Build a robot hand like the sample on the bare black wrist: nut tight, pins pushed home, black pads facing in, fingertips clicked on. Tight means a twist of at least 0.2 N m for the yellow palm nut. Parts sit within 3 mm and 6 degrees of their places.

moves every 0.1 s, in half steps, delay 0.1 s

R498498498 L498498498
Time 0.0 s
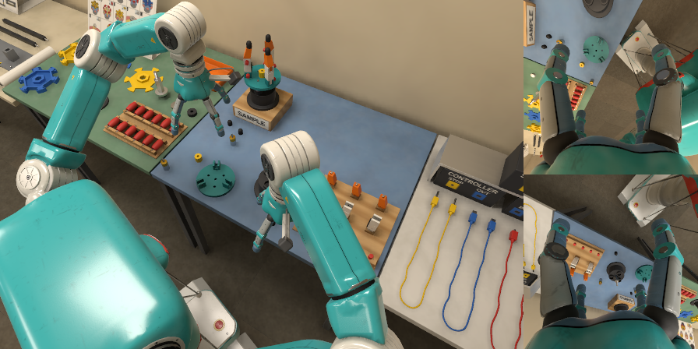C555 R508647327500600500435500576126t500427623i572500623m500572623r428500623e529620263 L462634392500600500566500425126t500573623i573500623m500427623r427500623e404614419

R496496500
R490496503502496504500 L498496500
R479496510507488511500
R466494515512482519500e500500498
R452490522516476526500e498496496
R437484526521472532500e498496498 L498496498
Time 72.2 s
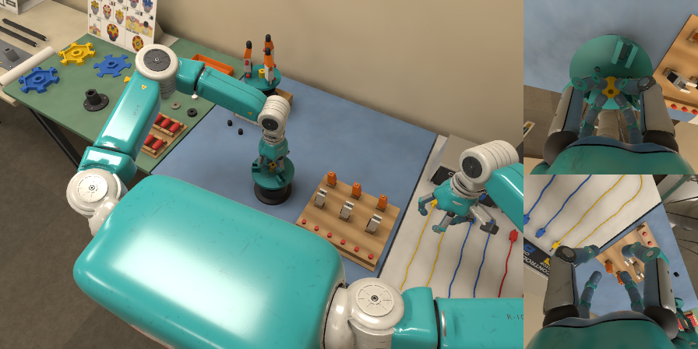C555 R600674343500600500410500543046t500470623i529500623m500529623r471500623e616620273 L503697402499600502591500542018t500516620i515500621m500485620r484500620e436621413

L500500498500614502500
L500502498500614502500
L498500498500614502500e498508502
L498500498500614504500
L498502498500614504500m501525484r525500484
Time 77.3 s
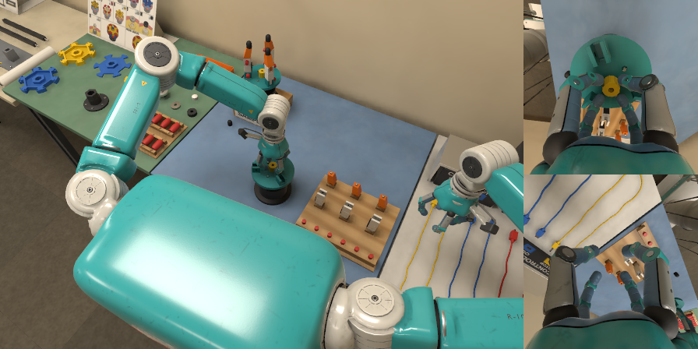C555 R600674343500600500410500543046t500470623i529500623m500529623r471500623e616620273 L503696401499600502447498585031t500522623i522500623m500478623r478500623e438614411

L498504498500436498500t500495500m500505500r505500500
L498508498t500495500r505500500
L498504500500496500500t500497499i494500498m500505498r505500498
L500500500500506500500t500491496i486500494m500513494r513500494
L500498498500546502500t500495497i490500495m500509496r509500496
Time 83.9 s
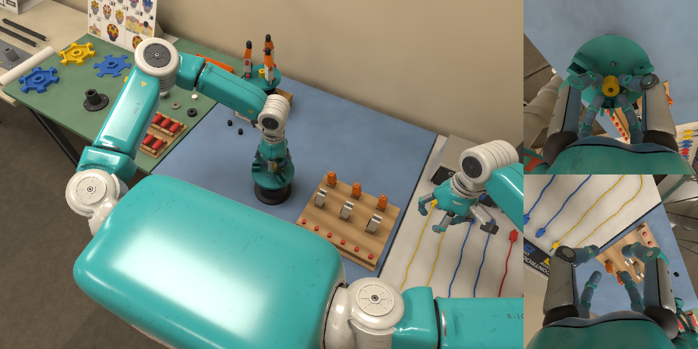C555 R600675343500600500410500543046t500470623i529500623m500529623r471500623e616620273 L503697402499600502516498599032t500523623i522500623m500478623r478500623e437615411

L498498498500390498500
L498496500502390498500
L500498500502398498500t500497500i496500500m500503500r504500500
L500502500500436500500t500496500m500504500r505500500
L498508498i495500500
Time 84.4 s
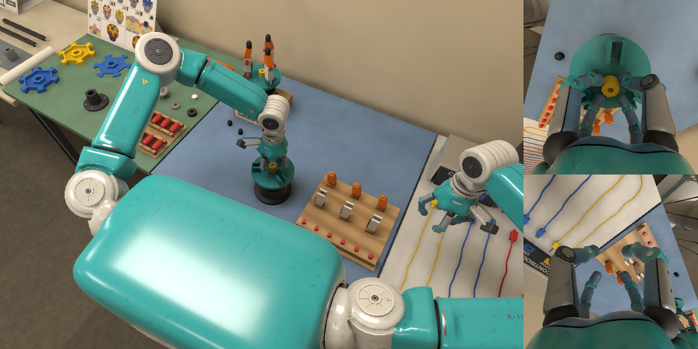C555 R600674343500600500410500543046t500470623i529500623m500529623r471500623e616619273 L503697402499600503418498557031t500522623i522500623m500478623r478500623e440610409

L498506498500496500500i499500500r501500500
L498500498500508500500t500495498i491500496m500508497r509500496
L500498498500548500500t500488494i482500490m500518491r519500490
L500496500500588500500t500482490i474500483m500526484r527500483
L498496500498606502500t500490495i483500491m500516491r518500490
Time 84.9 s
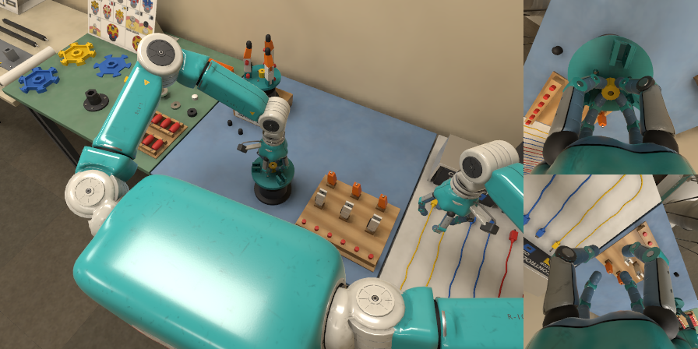C555 R600674343500600500410500543046t500470623i529500623m500529623r471500623e616619273 L503699401499600502421498561019t500516622i516500622m500484622r484500622e440612409

L498496498500610502500t500492496i484500492m500515492r516500491
L500494498500612502500i485500492
L498496498500612502500m500514493r516500492
L498496498498612502500e496510504
L498496498498610502500
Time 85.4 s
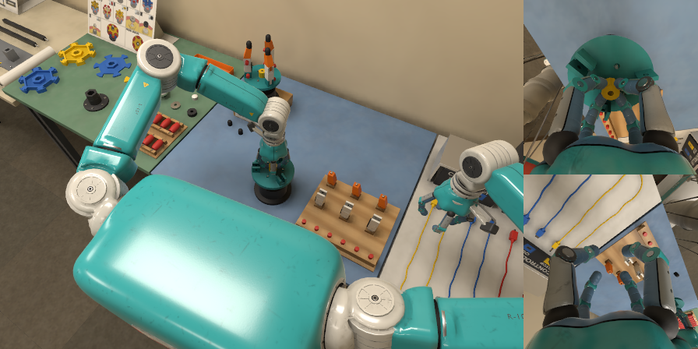C555 R600674343500600500410500543046t500470623i529500623m500529623r471500623e616619273 L503699402499600502511498599018t500516621i516500622m500484622r484500622e438617412

L498496498500610502500
L498496498500612502500t500490495i482500490m500517491r519500490
L498496498500612502500t500492496i485500492m500513493r515500492
L498496498500612502500t500491495i483500491m500515492r517500491
L498496498498612502500t500492496i486500492m500513493r515500492
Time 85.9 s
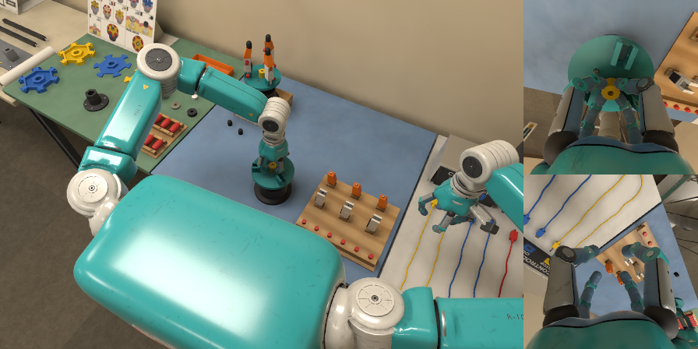C555 R600674343500600500410500543046t500470623i529500623m500529623r471500623e616620273 L503699402499600502591500540018t500516621i516500622m500484622r484500622e437621413

L498496498498610502500i485500492m500514493r516500492e498506502
L498496498500610502500t500490495i482500490m500516491r518500490
L498496498500612502500t500491496i484500492m500514493r516500492
L498496498500612502500t500490495i482500490m500516491r518500490
L498496498500610502500t500492496i484500492m500514493r516500492
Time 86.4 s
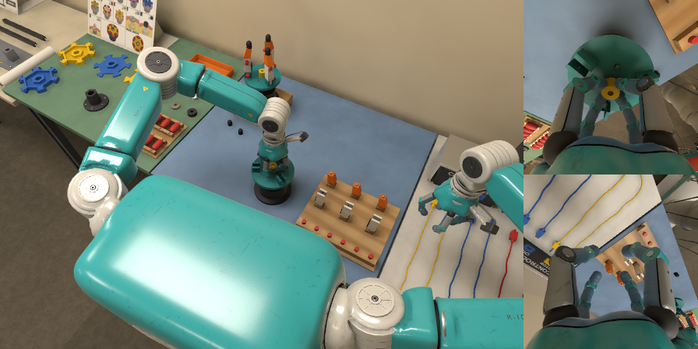C555 R600675343500600500410500543046t500470623i529500623m500529623r471500623e616620273 L503699402499600502587502450018t500516621i516500622m500484622r484500622e436623414

L498496498500610502500t500493496i486500492m500513493r514500492
L498496498498612502500i486500493r514500493e498506502
L500496500498612502500
L500496498500612502500t500492496i484500491m500515492r516500491
L500494498500612502500i484500492m501514493r516500492
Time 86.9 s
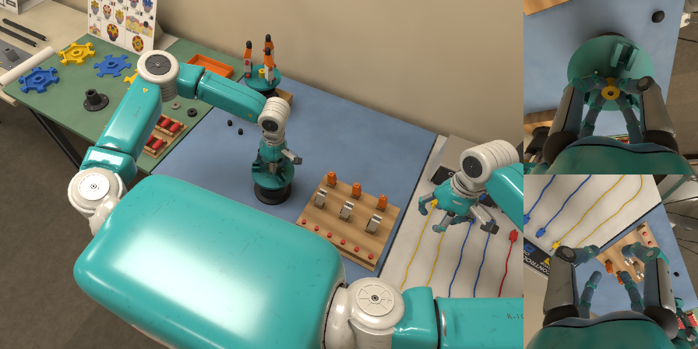C555 R600674343500600500410500543046t500470623i529500623m500529623r471500623e616620273 L503699402499600502490501401018t500516621i516500622m500484622r484500622e435626414

L500496498500612502500m501515492r516500491
L500496498500610502500e500500500
L498494498500610502500
L500496498498612502500
L500496500498604502500
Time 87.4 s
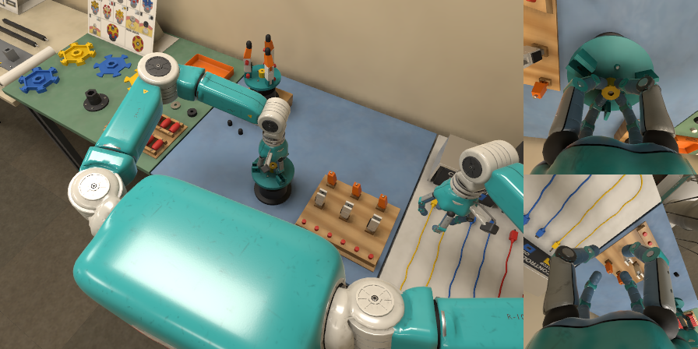C555 R600674343500600500410500543046t500470623i529500623m500529623r471500623e616620273 L503699402499600502409500459018t500516621i515500622m500484622r484500622e435628415

L500494498500564500500
L500496498502524500500
hold
Lt500491496i483500491m501515492r517500491
Lt500492496i484500492m501514493r516500492
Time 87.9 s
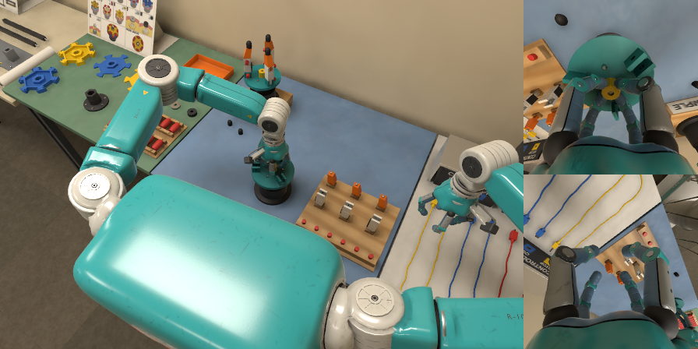C555 R600674343500600500410500543046t500470623i529500623m500529623r471500623e616620273 L503699402499600502400499508018t500516621i515500622m500484622r484500622e435629415

hold
L500494498
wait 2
Lt500496498i492500496m500507497r508500496
L500492498500498500500t500499500i499500500m500501500r501500500
L500486498500494500500t500502500i501500500m500499500r499500500
L500484498500482500500t500503500i503500500m500497500r498500500
L500486498500444498500r498500499
L500492498500406498500
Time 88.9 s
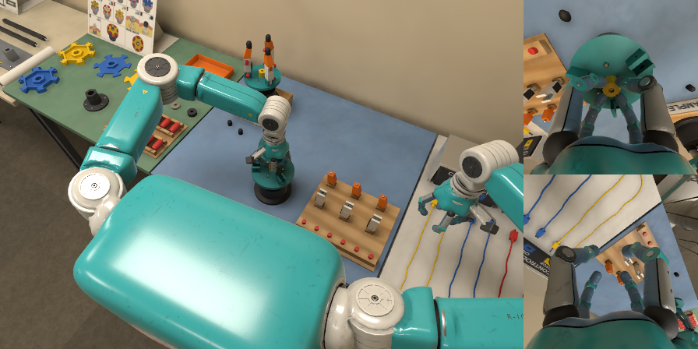C555 R600674343500600500410500543046t500470623i529500623m500529623r471500623e616620273 L503697401499600502400499496024t500519622i518500622m500482622r482500623e435628415

L498496500500390498500e500488498
L498498500502386498500t500499500
L498498498502386498500t500500501i502500500m500499500r498500500
L500498498500386498500t500502501m500498501r498500501
L498496498500386498500i503500501r498500501
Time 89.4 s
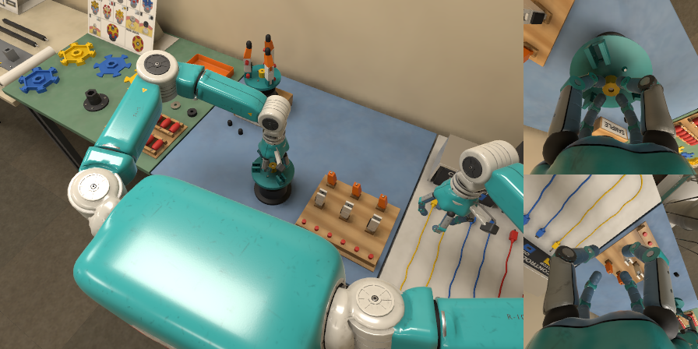C555 R600674343500600500410500543046t500470623i529500623m500529623r471500623e616620273 L503697401499600502453502412026t500519622i520500622m500480622r480500622e435626414

L498496498500384498500m500498501r498500501e504486496
L498496500502384498500t500502500
L500496500502386498500
L500496498500386498500m500499500
L500496498500386498500
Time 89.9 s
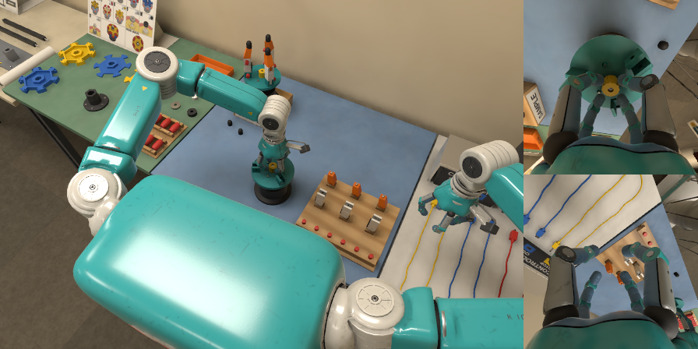C555 R600674343500600500410500543046t500470623i529500623m500529623r471500623e616620273 L503697401499600502555502417030t500522623i522500623m500479623r478500623e436623414

L498496498502386498500
L498498498502384498500e505482494
L500496500502384498500
L500496500502386498500
L500496498502386498500
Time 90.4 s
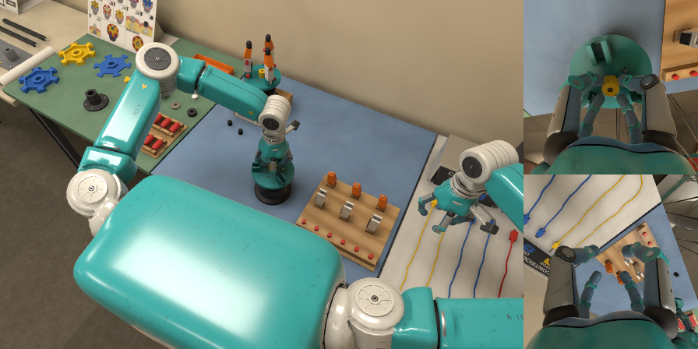C555 R600675343500600500410500543046t500470623i529500623m500529623r471500623e616620273 L503697402499600502600501510031t500523623i522500623m500478623r478500623e437619413

L498498498500386498500
L498496498500386498500
L498496500502384498500
L500496500502384498500e509478491
L500498498502394498500t500497500i496500500m500504500r504500500
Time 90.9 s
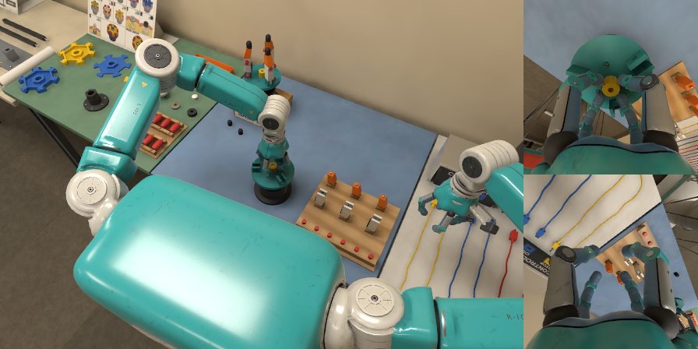C555 R600674343500600500410500543046t500470623i529500623m500529623r471500623e616620273 L503697402499600502548499588031t500523623i522500623m500478623r478500623e437616412

L498502498502434498500t500496500i495500500m500505500r505500500
L498508498500476500500i495500500m500505500r505500500
Lt500496500m500504500r504500500
L500500500500508500500t500498499i495500498m500505498r505500498
L500498500500546500500t500491496i486500493m500514493r514500493
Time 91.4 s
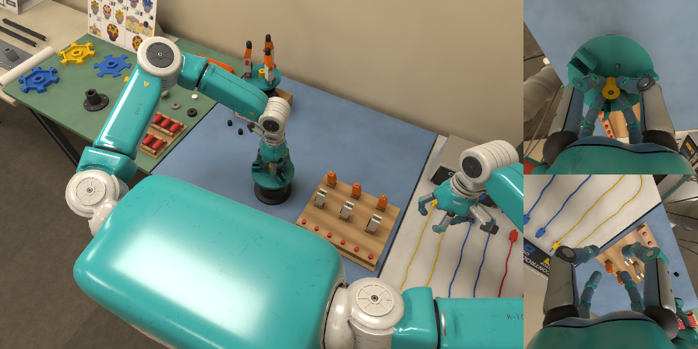C555 R600674343500600500410500543046t500470623i529500623m500529623r471500623e616620273 L503699401499600502500498600022t500518623i518500623m500483623r483500623e439614410

L500498498500584500500t500485492i477500486m500523486r523500486
L500496500500602502500t500485491i476500485m500523485r524500485
L500496500500606502500t500486492r523500486
L500496500498606502500m500522486r522500486
L500494500498606502500t500486492i475500485m500524485r523500485
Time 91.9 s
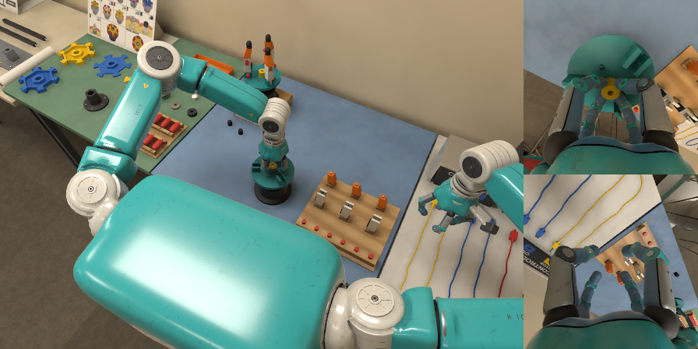C555 R600674343500600500410500543046t500470623i529500623m500529623r471500623e616620273 L503699401499600502573499569017t500516621i516500622m500485622r485500622e438618412

L500494500500608502500t500485492i475500484r524500485e498506502
L500494498500608500500
L500494498500606500500
L500494498498606502500
L500494498500608502500
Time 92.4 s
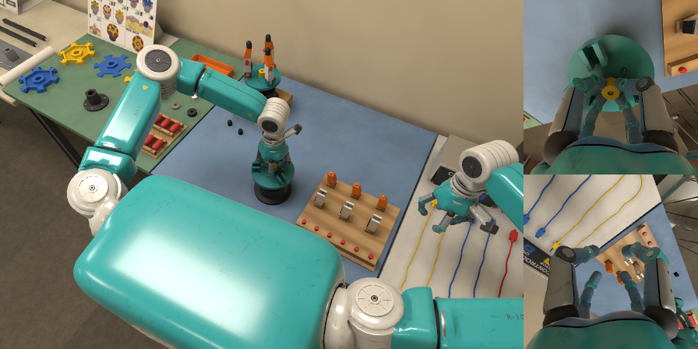C555 R599674343500600500410500543046t500470623i529500623m500529623r471500623e616620273 L503699402500600502597501476017t500516622i516500622m500485622r485500622e436621413

L500496498500608502500e500508502
L500494498500606502500
L500494498500606502500
L500496498498608502500t500486492i476500485r523500486
L500494498498608502500e502504500
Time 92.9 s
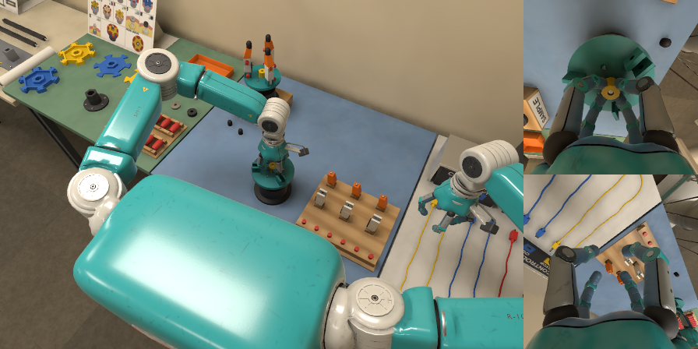C555 R600674343500600500410500543046t500470623i529500623m500529623r471500623e616620273 L503699402499600502532502405017t500516622i516500622m500485622r485500622e436624414

L500494498500606502500
L500496498500606502500
L500496498500606502500
L500494498500600502500m500523486
L500494498500564502500
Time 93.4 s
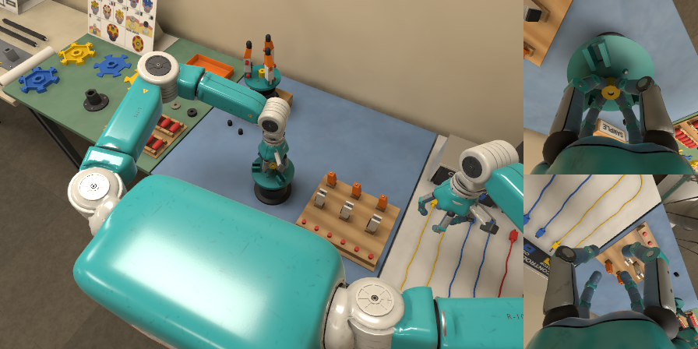C555 R600674343500600500410500543046t500470623i529500623m500529623r471500623e616620273 L503699402499600502438501422017t500516622i515500622m500485622r485500622e435627415

hold
hold
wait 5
L500492498t500493496i487500494m500512494r512500494
L500490498t500499500i499500500m500501500r501500500
L500486496500494498500t500501500i501500500m500499500r499500500
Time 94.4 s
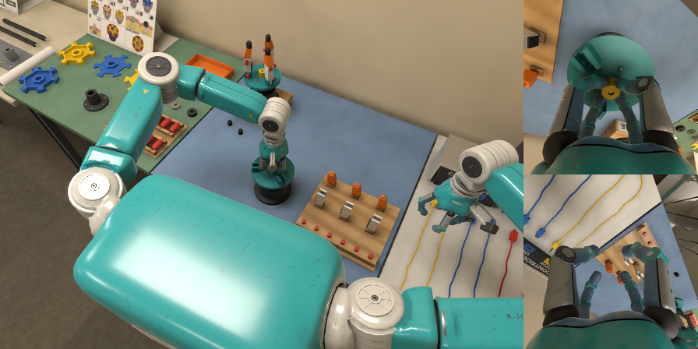C555 R600674343500600500410500543046t500470623i529500623m500529623r471500623e616620273 L503699402499600502424500435018t500516622i516500622m500485622r485500622e435627415

L500482496500482498500t500502500i503500500m500497500r498500500
L498486498502450500500t500502499r498500499
L498492500502416500500e504486496
L498498498500400498500e504486496
L498498498500396498500
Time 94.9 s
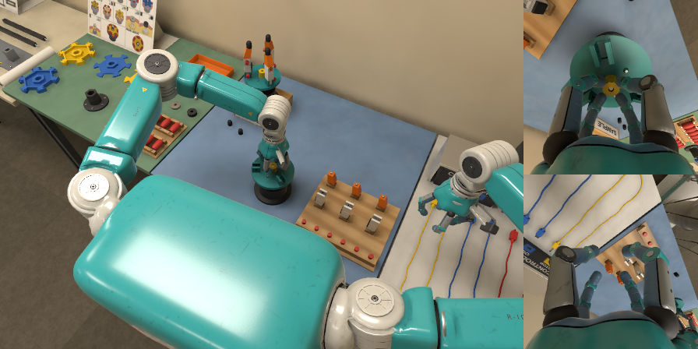C555 R600675343500600500410500543046t500470623i529500623m500529623r471500623e616620273 L503697401499600502461502408024t500519621i519500623m500482623r481500622e435625414

L498496500502396498500t500501501i502500500m500498500r498500500
L500496500502396498500m500497500
L500496498500396498500t500502501i503500500r498500500
L498498498500396498500t500502501r498500501
L498498498502396498500m500498501
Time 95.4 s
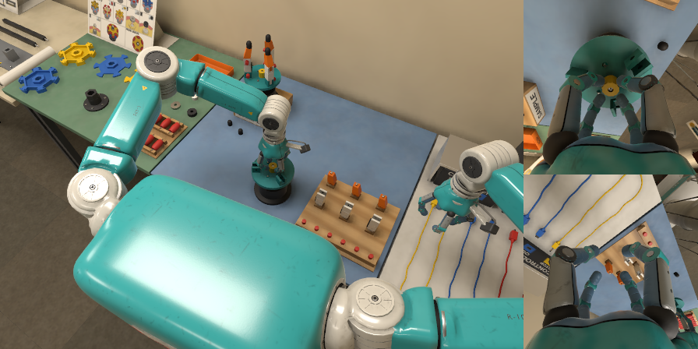C555 R600674343500600500410500543046t500470623i529500623m500529623r471500623e616620273 L503697401499600502555502417028t500521622i521500623m500479623r479500622e436623414

L500496498502396498500e507484495
L500496498500396498500
L498496500500396498500
L498496500502396498500
L500496498502402498500t500496500i497500501m500505500r504500500
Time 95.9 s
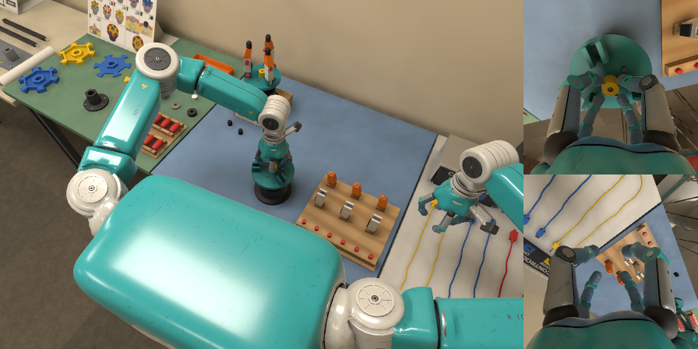C555 R600674343500600500410500543046t500470623i529500623m500529623r471500623e616620273 L503697402499600502600501499031t500522623i522500623m500477623r478500623e436620413

L500504498500440498500t500495500i496500501m500506500r505500500
L498508498500478500500t500495500r505500500
L498506500t500499500i498500499m500502499r502500499
L500500500500508500500t500491496i487500494m500514494r513500494
L500498498500544500500t500484491i476500486m500524486r523500486e500500500
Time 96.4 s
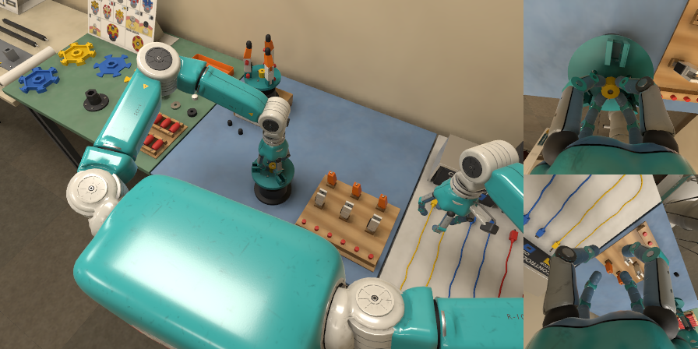C555 R600674343500600500410500543046t500470623i529500623m500529623r471500623e616620273 L503699401499600502594500535022t500518623i519500623m500482623r482500623e437619412

L500496498500582500500t500481488i473500483m500528482r526500483
L500496498500598502500t500482490i475500485m500526484r524500485
L500496498500602502500t500483490i476500485m500525484
L500496498500602502500m500526483r524500485
L500496498498594502500
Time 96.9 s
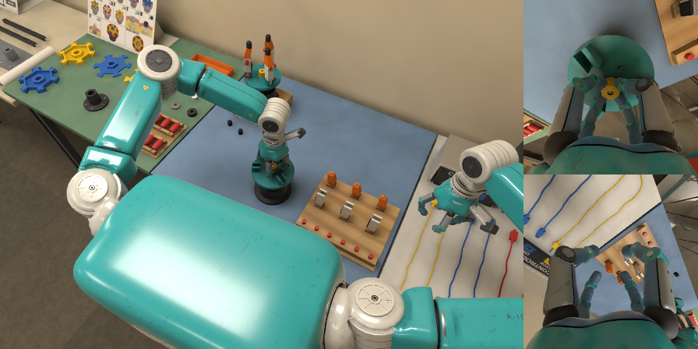C555 R600674343500600500410500543046t500470623i529500623m500529623r471500623e616620273 L503699401499600502591502458018t500515622i516500622m500484622r485500622e437621413

L500496498498560500500
L500494498500522500500
hold
hold
L500496498500542500500e500500500
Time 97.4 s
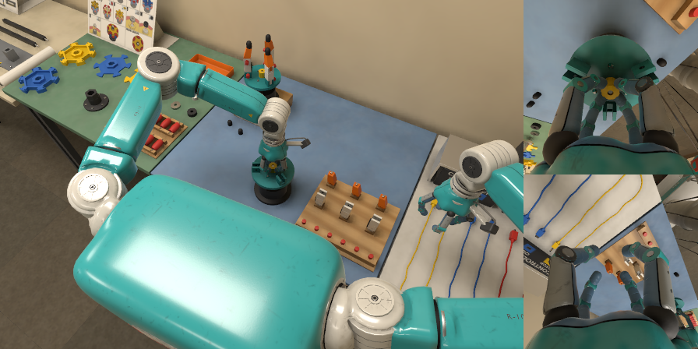C555 R600674343500600500410500543046t500470623i529500623m500529623r471500623e616620273 L503699401499600502570502429018t500515622i516500622m500484622r485500622e436623414

L500496498500586502500
L500496498498600502500
L500496498498602502500
L500494498500602502500e498506502
L500496498500596502500
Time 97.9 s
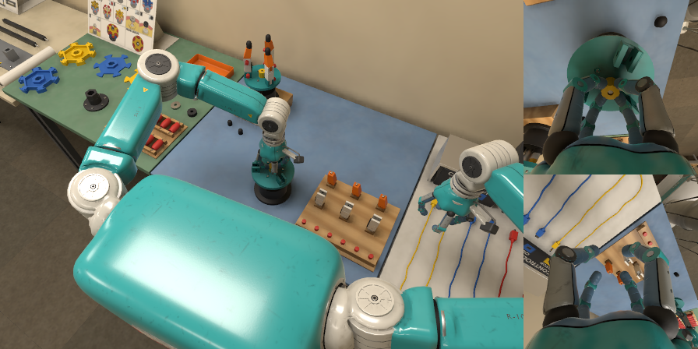C555 R600674343500600500410500543046t500470623i529500623m500529623r471500623e616620273 L503699402499600502499502400018t500515622i516500622m500484622r485500622e436625414

L500496498500560500500
L500494498500522500500
hold
hold
L500496498500542500500
